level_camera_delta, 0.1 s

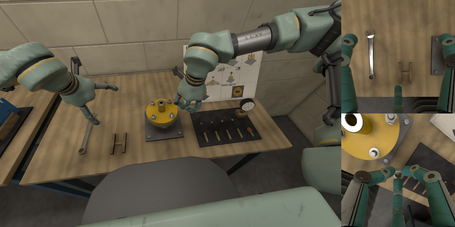R 65 396 349, -5 99 16, 99 3 15, 14, tips 0 -14 146, 13 8 146, -13 7 146. L -276 357 342, -7 88 47, 80 -23 55, 142, tips 0 82 147, 71 -41 147, -71 -41 147. Base. Head -8 52. Camera 1387, 0 79 62, 100 0 0

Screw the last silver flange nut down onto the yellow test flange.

R457500496486490495486t500510495i487493492m514492493 L500500500500500500499t500500500i500500500m501500500 B500500500
